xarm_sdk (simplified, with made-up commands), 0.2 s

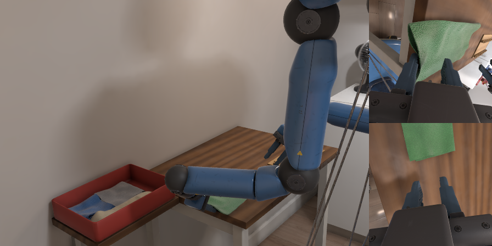R 368 -92 84, 48 31 -82, 85 7 53, 31. L 404 180 29, 10 -74 -67, 9 -66 75, 40. Base. Camera -380 1066 702, 67 -66 -33, -72 -70 -5
right.set_servo_cartesian([368.5, -91.6, 84.4, 147.2, -13.4, 102.9])
right.set_gripper_position(280)
left.set_servo_cartesian([403.9, 179.9, 28.9, 131.8, -0.1, 7.5])
left.set_gripper_position(366)
base.move(0.0, 0.0, 0.0)

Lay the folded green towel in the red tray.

right.set_servo_cartesian([368.4, -91.6, 84.4, 147.2, -13.4, 102.9])
left.set_servo_cartesian([404.0, 180.5, 28.0, 131.9, 0.0, 7.5])
left.set_gripper_position(307)
base.move(0.0, 0.1, 0.0)
